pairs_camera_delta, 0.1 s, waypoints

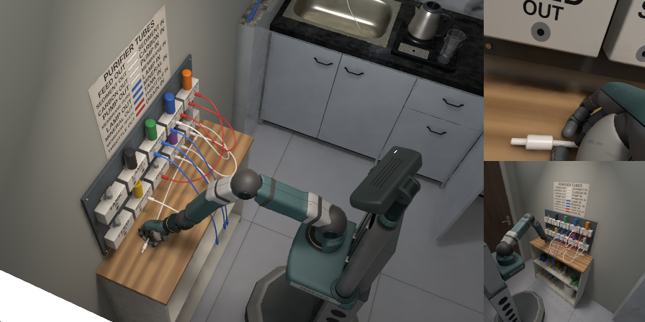R -378 326 1875, -36 80 47, -76 -55 35, 5, tips 18 33 106, 18 62 107, 6 43 74. Base. Camera 2517, 6 -59 -80

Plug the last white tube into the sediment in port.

position x=+0 y=+1 z=+1 rotation rx=+0.1 ry=+0.2 rz=+0.1 grip=-5 thumb thumb_x=+0 thumb_y=+4 thumb_z=+1 index index_x=+0 index_y=-5 index_z=+1 middle middle_x=+1 middle_y=+0 middle_z=-1 | base forward=+0 left=+0 turn_left=+0.0
